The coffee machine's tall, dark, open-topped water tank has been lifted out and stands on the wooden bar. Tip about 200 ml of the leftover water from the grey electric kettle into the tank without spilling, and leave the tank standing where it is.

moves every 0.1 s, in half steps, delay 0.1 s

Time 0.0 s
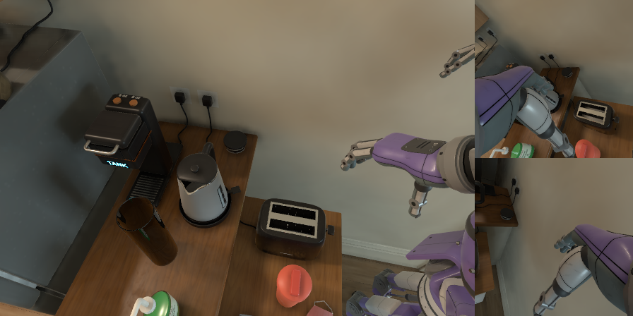C553 R626598372500600500446500584096t515488623i521606624m504606625r487607622e694596374 L560598312500600500554500416096t515512623i521394624m504394625r487393622e584611252

hold
R502492495 L503492496
R508476489503500501500e501484493 L508476489503500501500e504484489
R507464488e503474488 L507466488e506470484
R503468496e505472487 L503468496e505466487
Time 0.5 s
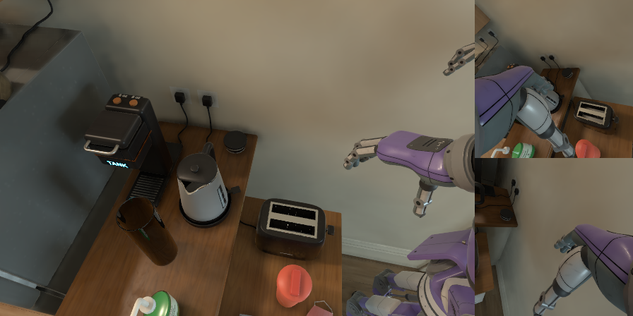C553 R627592370499600501446498584096t515488623i521606624m504606625r487607622e694593371 L562593310499600502554502416096t515512623i521394624m504394625r487393622e585607250

R490496516496500497500e494494505 L489496514496500497500e494480505
R488506521 L487506520e494494510
R491506513 Le496500506
hold
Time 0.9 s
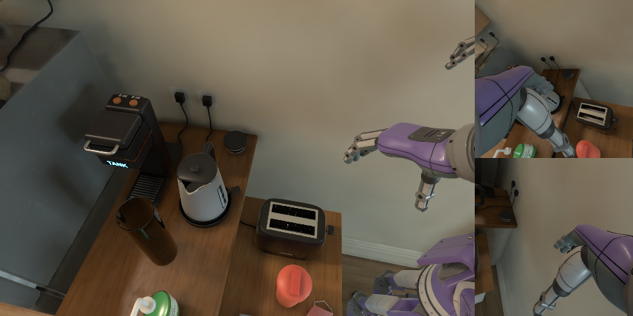C553 R625593373501600499446501584096t515488623i521606624m504606625r487607622e693592373 L560593313501600500554499416096t515512623i521394624m504394625r487393622e584605251

L506494490501500502500
L504498494
L490510503507498501500
L476524505519494502500
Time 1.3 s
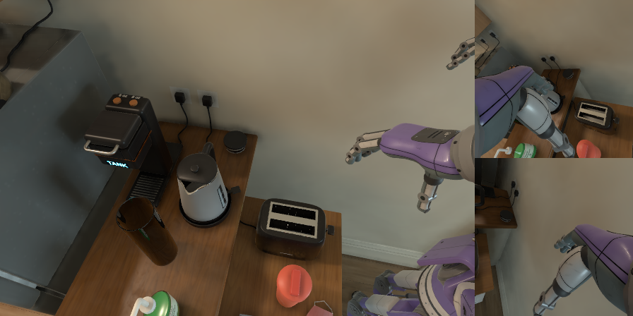C553 R626592372500600500446500584096t515488623i521606624m504606625r487607622e693592372 L560593312500600502554502416096t515512623i521394624m504394625r487393622e584605250

L467534501530492503500
L464540495536490505500
L462544499538490504500
L459544507538490504500
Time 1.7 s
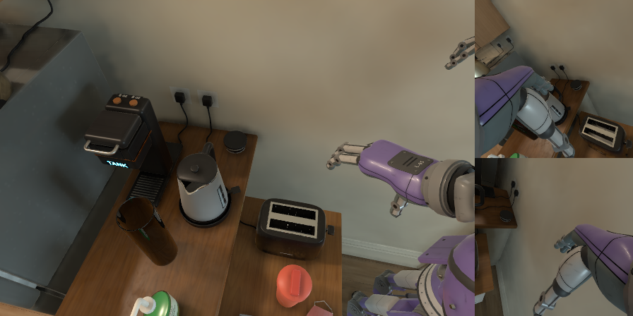C553 R626592372500600500446500584096t515488623i521606624m504606625r487607622e693592372 L552601313496597525560523423096t515512623i521394624m504394625r487393622e575621241

L458544514538490504500
L460542513537490502500
L458542514537488502500
L458542518537488502500
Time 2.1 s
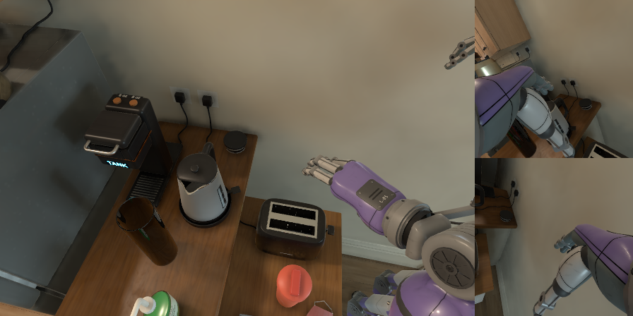C553 R626592372500600500446500584096t515488623i521606624m504606625r487607622e693592372 L543610316491586550565543437096t515512623i521394624m504394625r487393622e563645241

L457540526536488500500
L454538534535486499500
L450534540534484497500
L450532542534484497500
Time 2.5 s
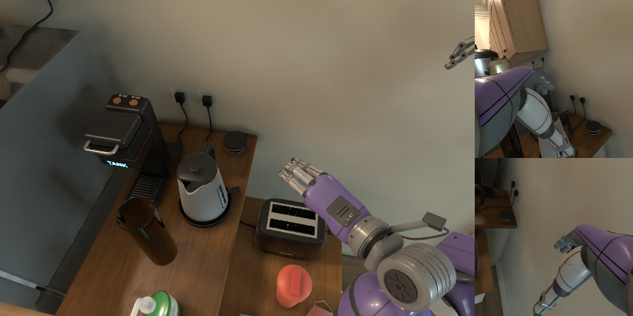C553 R626592372500600500446500584096t515488623i521606624m504606625r487607622e693592372 L534617324486570570570557457096t515512623i521394624m504394625r487393622e551669258

L449530547533482495500
L449528554532482493500
L448522563531480491500
L447518570530478488500
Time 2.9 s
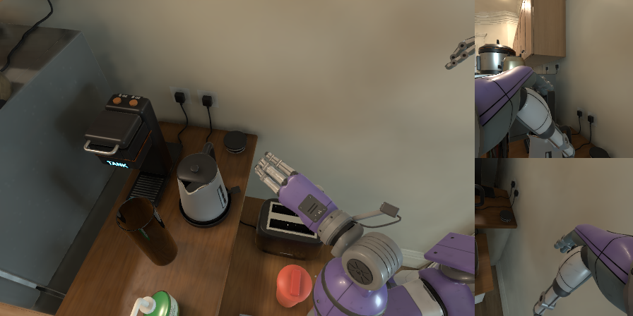C553 R626592372500600500446500584096t515488623i521606624m504606625r487607622e693592372 L522622336479553582577560481096t515512623i521394624m504394625r487393622e551684269

L451510573527474487500
L454506578523472484500
L459504580519470484500
L463502580514468484500
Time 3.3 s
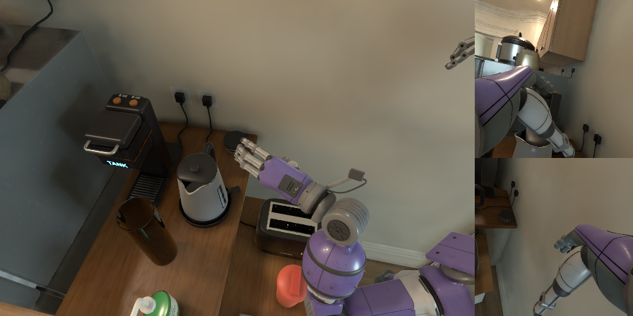C553 R626592372500600500446500584096t515488623i521606624m504606625r487607622e693592372 L512623352468541585585552507096t515512623i521394624m504394625r487393622e549684278

L470504579513466485500
L477508576514464487500
L482516573516464488500
L486520571517466489500
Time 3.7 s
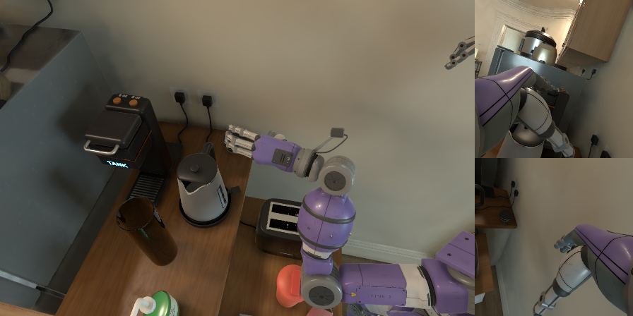C553 R626592372500600500446500584096t515488623i521606624m504606625r487607622e693592372 L507625368451537579585541533096t515512623i521394624m504394625r487393622e549681298

L488528571518466491500
L489536568519466493500e525508579
L492544562521468497500e528516566
L494554556523468498500e532524560
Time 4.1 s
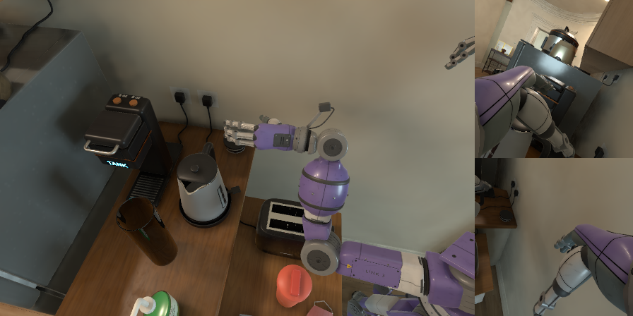C553 R626592372500600500446500584096t515488623i521606624m504606625r487607622e693592372 L504631382435530570576530558096t515512623i521394624m504394625r487393622e554684315

L497564553524470499500
L499568552525470501500
L500574549526470503500
L500576547528470502500
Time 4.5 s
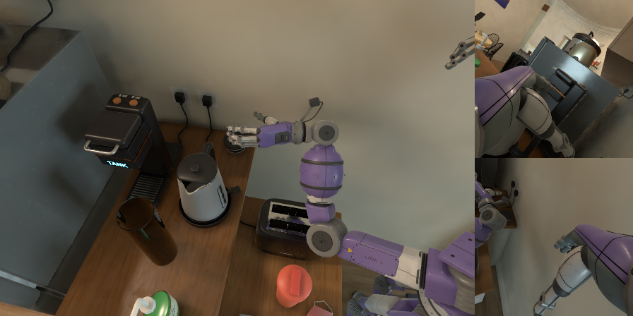C553 R626592372500600500446500584096t515488623i521606624m504606625r487607622e693592372 L503645393421518559561518577096t515512623i521394624m504394625r487393622e562690327

L501584544528472502500e544516550
L502586541527472505500e543508548
L501590535527474505500e543504548
L502588530527476505500
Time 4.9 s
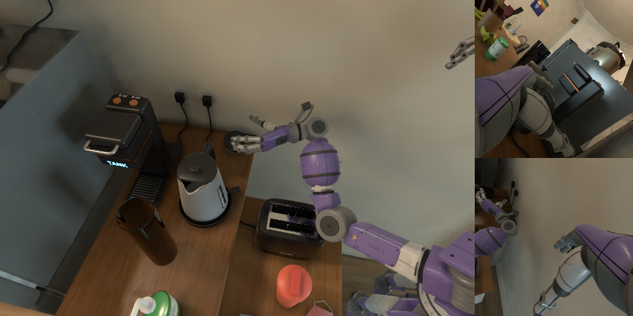C553 R626592372500600500446500584096t515488623i521606624m504606625r487607622e693592372 L503662401410506544544503590096t515512623i521394624m504394625r487393622e572692337

L501578524522480505500
L502560517517486503500
L501536511512492501500
hold
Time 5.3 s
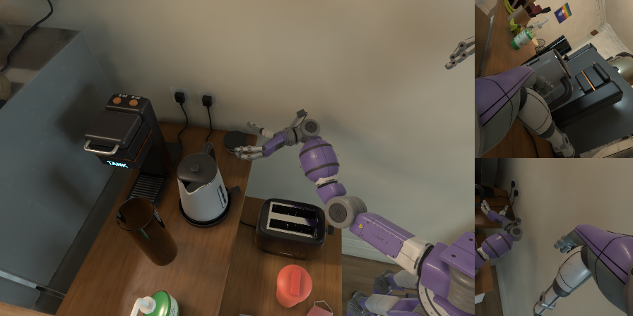C553 R626592372500600500446500584096t515488623i521606624m504606625r487607622e693592372 L503675404406498534534493594096t515512623i521394624m504394625r487393622e578691343

hold
hold
L490510503
L478518506500502500500
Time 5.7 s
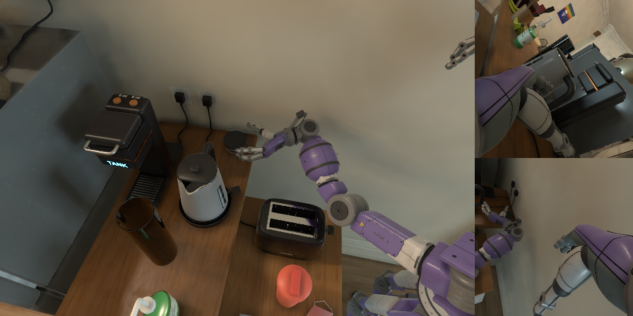C553 R626592372500600500446500584096t515488623i521606624m504606625r487607622e693592372 L503675404406498534534491594096t515512623i521394624m504394625r487393622e579690345

L462516499500506500500e497500499
L448506490500508500500e488506488
L433504481500510500500e480506481
L426502481501514502500e473502477
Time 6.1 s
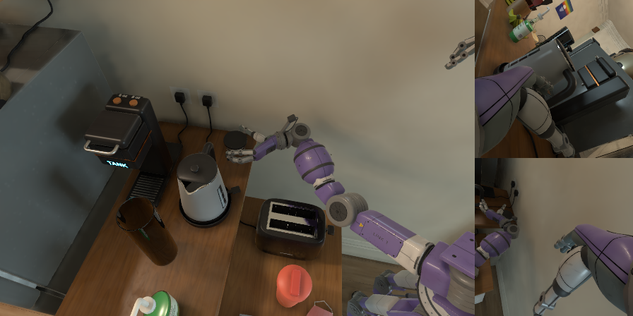C553 R626592372500600500446500584096t515488623i521606624m504606625r487607622e693592372 L492678404408498539539491592096t515512623i521394624m504394625r487393622e577689344

L420500486499522503500e470500470
L421502494499528503500e467502465
L434502501499532503500e465508461
L452502506501536502500e470518457
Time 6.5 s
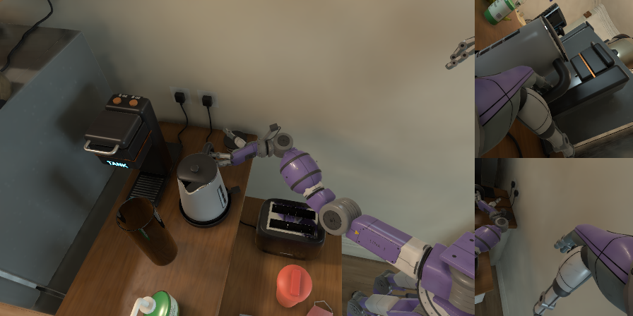C553 R626592372500600500446500584096t515488623i521606624m504606625r487607622e693592372 L477679403416496555555492583096t515512623i521394624m504393625r487393622e571689337

L471498510502538504500
L484498508500536504500
L489502510499536503500
L489500510501534502500
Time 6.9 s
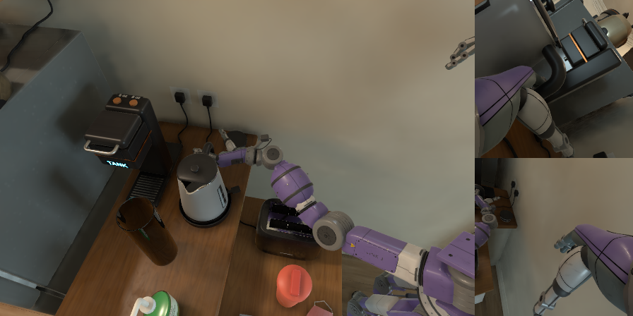C553 R626592372500600500446500584096t515488623i521606624m504606625r487607622e693592372 L473678405434494575575493566096t515512623i521394624m504394625r487393622e566694328

L491500509501530502500e492516475
L492500506499526503500e497514484
L495500507499522503500e497508488
L493498504501518502500e495502489
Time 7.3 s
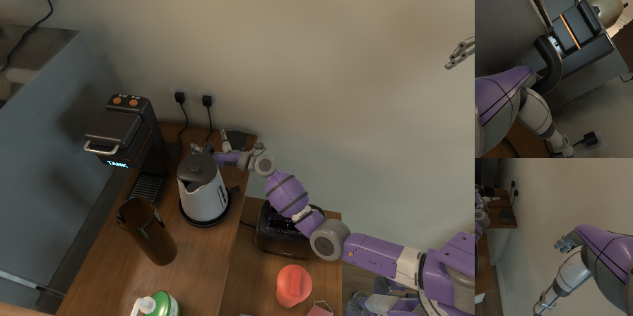C553 R626592372500600500446500584096t515488623i521606624m504606625r487607622e693592372 L472678407450493586586495550096t515512623i521394624m504394625r487393622e564697324

L495500503501516502500e496500493
L496500502501512502500
L498500501
hold
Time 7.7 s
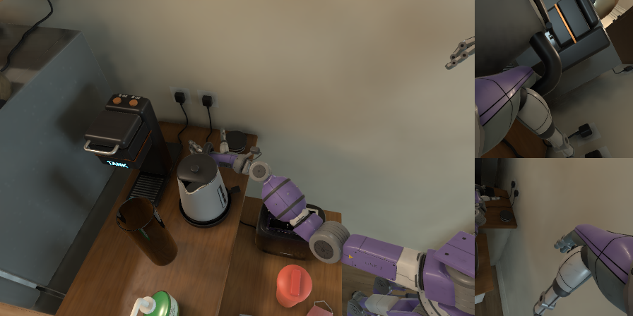C553 R626592372500600500446500584096t515488623i521606624m504606625r487607622e693592372 L471678408457492590590495543096t515512623i521394624m504394625r487393622e564697323

hold
hold
Lt517491502i501493497m500497500
Lt548461497i502482491m500484497r499492498
Lt559431479i504469480m500468489r498479491
